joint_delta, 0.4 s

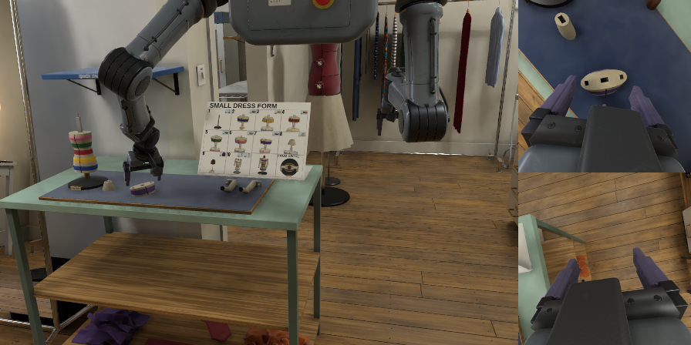R joints -17 6 -10 121 14 -74 -2, 429 -220 996, 50 0 -87, 0 -100 0, 94. L joints -54 19 28 103 -9 -28 54, 159 585 872, 42 39 -82, 68 -73 0, 94. Torso joints 611. Base. Camera -1108 -213 1327, 91 28 -30, 28 -96 -4

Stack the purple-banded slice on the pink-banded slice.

R500499501500499500499500 L571506474421525497485500
